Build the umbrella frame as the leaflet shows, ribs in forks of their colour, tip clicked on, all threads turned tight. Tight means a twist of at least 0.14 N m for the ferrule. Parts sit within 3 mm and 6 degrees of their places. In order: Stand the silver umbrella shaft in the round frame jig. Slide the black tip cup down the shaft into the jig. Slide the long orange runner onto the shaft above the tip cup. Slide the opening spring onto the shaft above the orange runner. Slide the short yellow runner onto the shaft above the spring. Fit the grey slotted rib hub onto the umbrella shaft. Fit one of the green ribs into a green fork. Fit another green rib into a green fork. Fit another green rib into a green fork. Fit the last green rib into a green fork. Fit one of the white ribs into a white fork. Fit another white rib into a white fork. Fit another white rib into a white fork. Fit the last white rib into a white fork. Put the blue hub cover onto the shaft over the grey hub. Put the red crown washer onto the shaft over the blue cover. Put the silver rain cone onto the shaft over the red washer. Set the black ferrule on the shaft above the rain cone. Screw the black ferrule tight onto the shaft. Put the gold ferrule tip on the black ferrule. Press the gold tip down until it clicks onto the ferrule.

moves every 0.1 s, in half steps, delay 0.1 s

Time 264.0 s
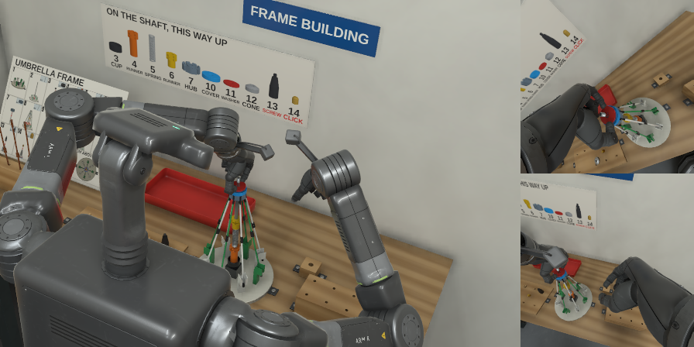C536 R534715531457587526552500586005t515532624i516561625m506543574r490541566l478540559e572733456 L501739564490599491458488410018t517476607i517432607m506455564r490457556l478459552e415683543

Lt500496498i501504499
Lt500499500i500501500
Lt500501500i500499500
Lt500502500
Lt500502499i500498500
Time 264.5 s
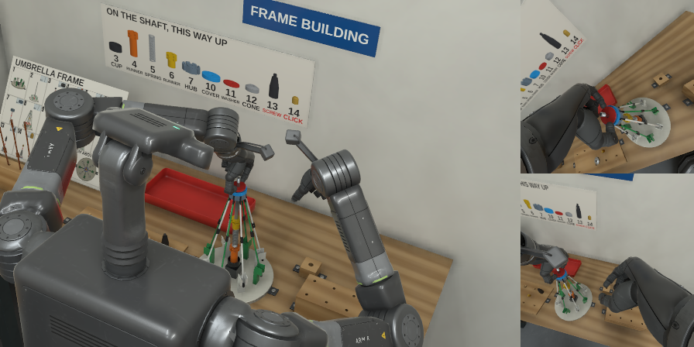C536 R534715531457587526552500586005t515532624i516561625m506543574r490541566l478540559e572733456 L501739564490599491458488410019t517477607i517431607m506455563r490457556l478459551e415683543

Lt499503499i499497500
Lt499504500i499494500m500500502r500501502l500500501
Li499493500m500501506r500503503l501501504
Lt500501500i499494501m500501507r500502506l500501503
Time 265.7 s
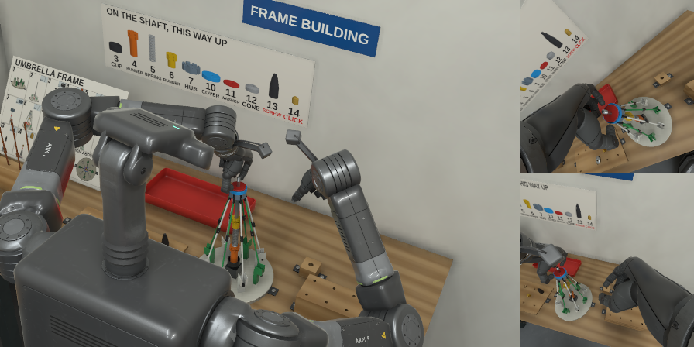C536 R534715531457587526552500586005t515532624i516561625m506543574r490541566l478540559e572733456 L499738565490599491458488410027t516481606i516423608m506457574r490459565l478460559e414683543

L454492515500496498500t500499500i500502499
L441514516501492496500t500496499i500504498m500500498r500500499l500500499
L429542516501488494500t500501500i500501500m500499500r500500501l500501500
L423562516501484494500t500499500i500502500m500500499r500501500e430528493
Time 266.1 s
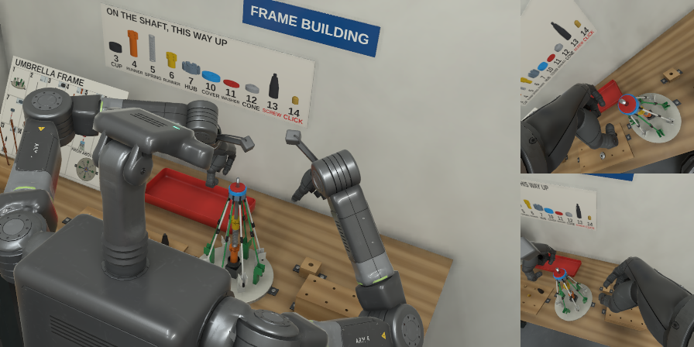C536 R534715531457587526552500586005t515532624i516561625m506543574r490541566l478540559e572733456 L488738568492599492462489408022t516479606i517426607m506457573r490459565l479460559e405684542

L421572516501484494500i500502501m500500501r500500501l500500501
L419572515504484493500t501500500i500502500
L417576515504482493500t501497499i501504499m500500499r500500498l500499498
L419572517504482493500t500500501i500500501m500500501r499500500l501500500
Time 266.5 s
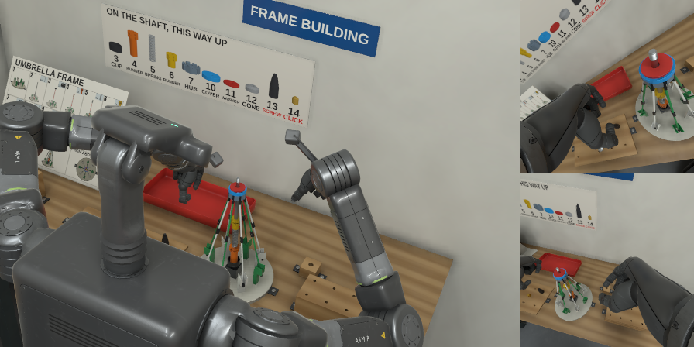C536 R533715531457587526552500586005t515532624i516561625m506543574r490541566l478540559e572732455 L471754572499600493472492404021t517479606i517428607m506456574r490460566l478461560e389691540

L419572515502482492500t500500501i500499500m500500501r500500501
L419572513502484492500t500501500m500500501e438530472
L419572515504484493500e445526472
L419574515504482493500e449528471
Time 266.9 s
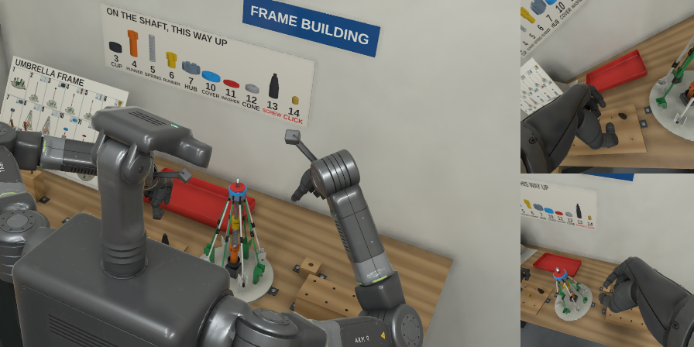C536 R533715531457587526552500586005t515532624i516561625m506543574r490541566l478540559e572732455 L454770576505600494485495401021t517478606i517428607m506456574r490460566l479461560e375699535

L421572516504482493500e457524472
L419572515504484493500
L423570514504484493500
L426570513503484495500
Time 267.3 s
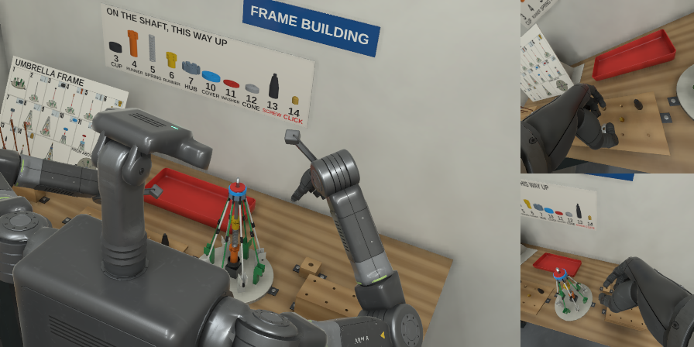C536 R533715531457587526552500586005t515532624i516561625m506543574r490541566l478540559e572733456 L437787580512599498497498400021t517478606i517428607m506456574r490460566l479461560e365705528

L438564511503486495500
L453556508501490496500
L475538503500494498500
L490522500
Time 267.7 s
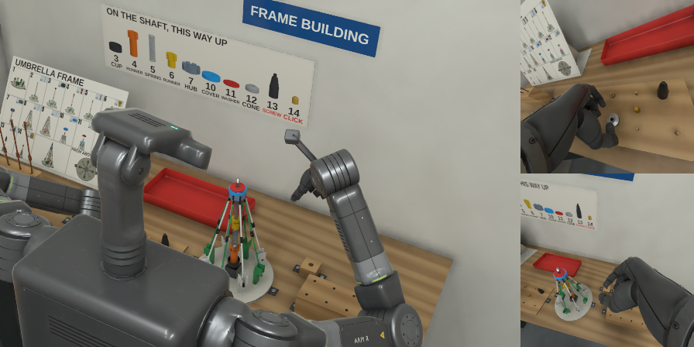C536 R533714531457587526552500586005t515532624i516561625m506543574r490541566l478540559e572733456 L425800582515599500506499400021t517478606i517428607m506456574r490460566l479461560e361710524

L500508498
L502500498
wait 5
L502496498
hold
